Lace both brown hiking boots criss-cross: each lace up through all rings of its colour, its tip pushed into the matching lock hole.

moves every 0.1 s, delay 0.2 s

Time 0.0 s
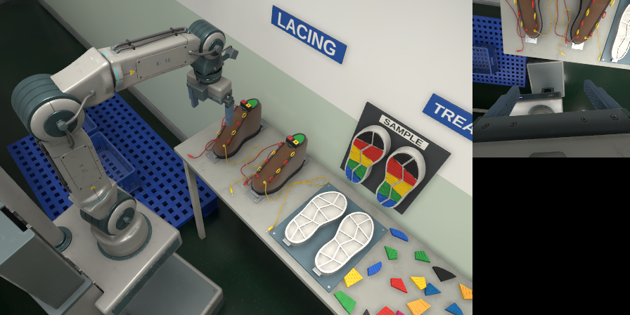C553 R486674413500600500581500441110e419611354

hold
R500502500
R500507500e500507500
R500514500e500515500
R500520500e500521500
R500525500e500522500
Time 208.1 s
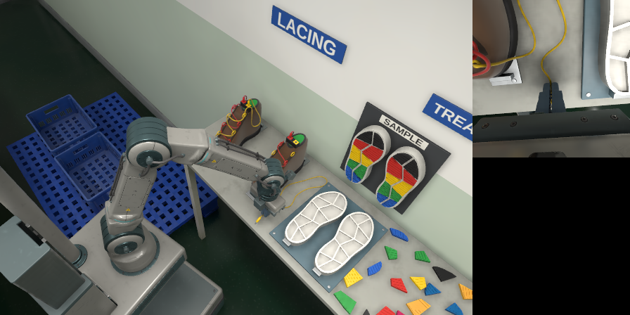C553 R528761382500600500566500425002e454653370

R500500500
hold
hold
R499498499
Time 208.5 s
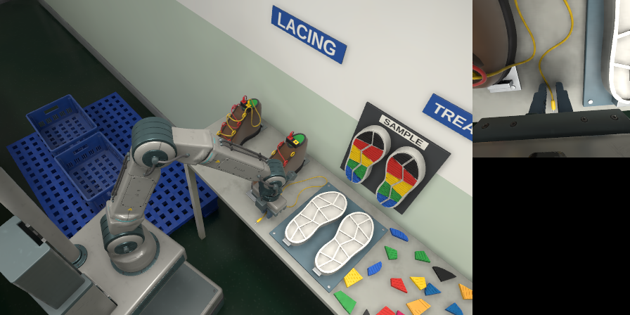C553 R528762382500600500566500425016e455654370

R496490496
R493481493
R491477492
R491479493
R495487496
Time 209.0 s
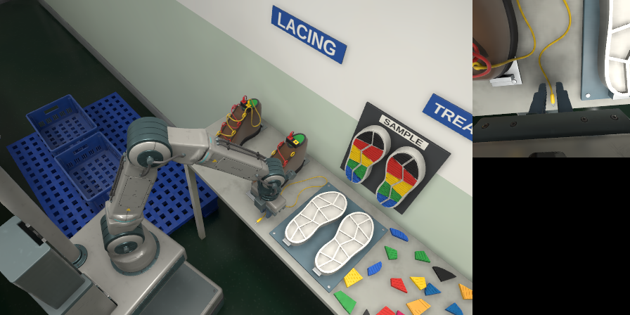C553 R526757380500600500566500425016e450651368

R498495498
hold
R500500500
R501502500
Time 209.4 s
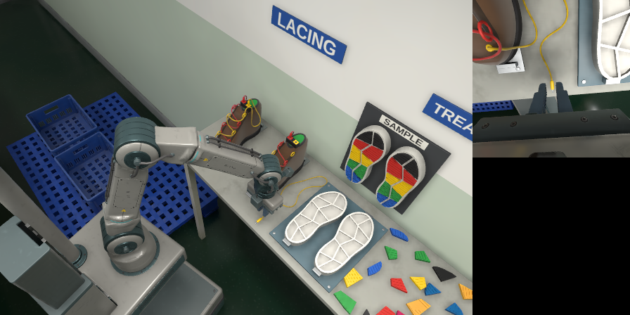C553 R524752379500600500566500425016e447650367

R501513500500499500500
R501524500
R501525500
R500519500
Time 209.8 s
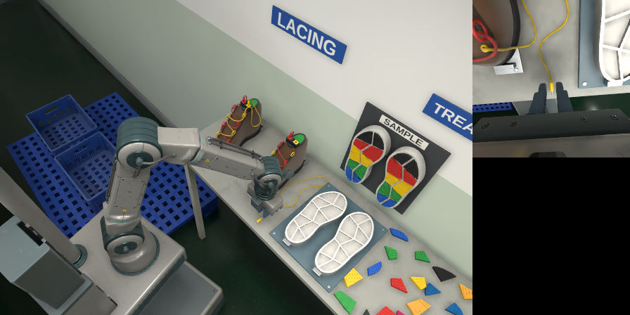C553 R525757379500600500566500425016e450651368

R500510500
hold
hold
hold
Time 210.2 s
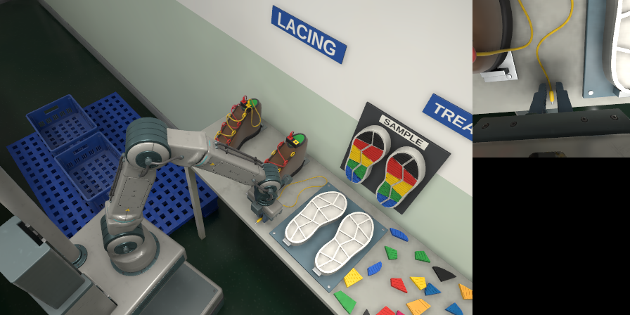C553 R525762379500600500566500425016e452652368

R499500500500500500484
R499501500
hold
hold
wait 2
